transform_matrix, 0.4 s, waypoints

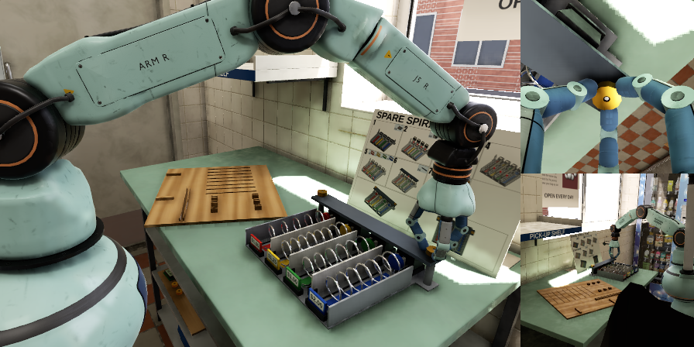R 599 -262 88, 2 1 -100, 12 -99 0, 21, tips 0 -19 145, 17 8 145, -15 11 144. Base. Camera 15 -530 451, 51 78 -35, 83 -55 0
matrix: 0.993 0.120 0.017 0.599 0.120 -0.993 0.007 -0.262 0.018 -0.005 -1.000 0.088; gripper: 0.021; thumb: 0.000 -0.019 0.145; index: 0.017 0.008 0.145; middle: -0.015 0.011 0.144
base: 0.000 0.000 0.000

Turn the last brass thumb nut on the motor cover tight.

matrix: 0.960 -0.281 0.017 0.598 -0.281 -0.960 0.007 -0.262 0.014 -0.011 -1.000 0.090; gripper: 0.006; thumb: 0.000 -0.006 0.138; index: -0.002 0.001 0.135; middle: -0.002 -0.005 0.135
